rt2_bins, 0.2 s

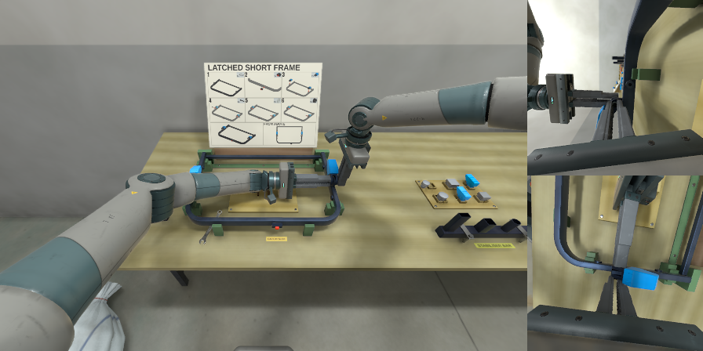R 657 -271 88, 0 0 -100, 100 0 0, 8. L 660 -221 85, 0 -100 0, -18 0 -98, 10. Base. Head 0 45. Camera 138 -2 639, 70 0 -71, 0 -100 0

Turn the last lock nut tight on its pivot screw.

0 128 128 128 128 128 128 255 128 128 127 128 124 129 255 128 128 128 128 128
